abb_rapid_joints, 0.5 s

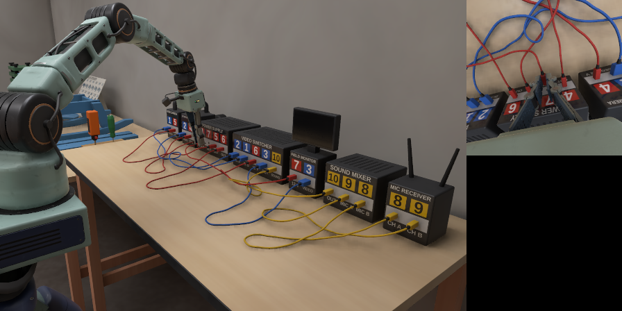R joints -38 56 -10 58 1 56 33, 634 357 64, 22 0 -98, 1 100 0, 11. Torso joints 315. Base. Camera -70 -751 415, 59 75 -30, 79 -61 0
MoveAbsJ [-38.0,55.8,-9.6,58.0,1.2,56.2,33.2], vmax, fine, tool0;
g_MoveTo 10.7;
Set_torso [315.4];
Set_base [0.0,0.0,0.0];

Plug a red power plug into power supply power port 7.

MoveAbsJ [-36.6,58.7,-9.1,52.2,1.6,59.9,32.2], vmax, fine, tool0;
g_MoveTo 0.0;
Set_base [0.1,0.0,0.0];
